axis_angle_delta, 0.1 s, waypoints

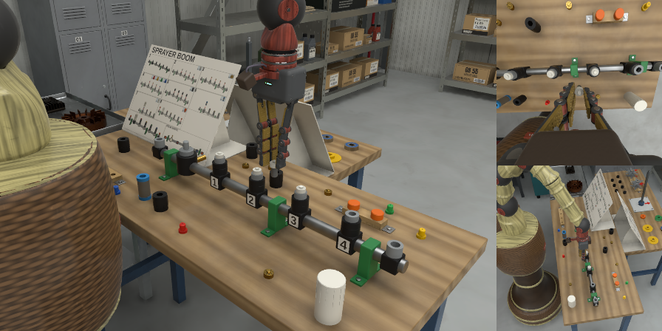R 482 -157 190, -1 1 -100, 21 -98 -1, 17. Base. Camera -4 -799 558, 50 75 -43, 83 -55 0

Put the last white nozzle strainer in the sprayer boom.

position: 2.4 -5.4 0.1; rotation: -0.96 -0.13 -0.26 0.5; gripper: 0.0
base: 0.0 -0.1 0.0
